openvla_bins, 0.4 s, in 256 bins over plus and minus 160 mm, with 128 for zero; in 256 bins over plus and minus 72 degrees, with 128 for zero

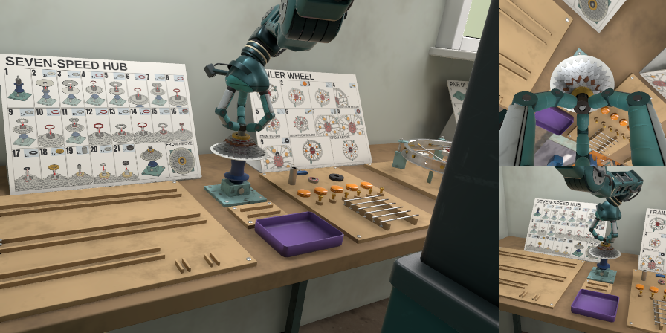R -17 -79 924, -11 94 32, 79 -12 60, 19, tips 0 -19 135, 16 9 135, -15 9 135. Base. Camera 367, 11 -94 -32

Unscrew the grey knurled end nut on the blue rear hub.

128 129 128 128 124 127 40 128 122 130 134 132 131 122 132 131 128 128 128
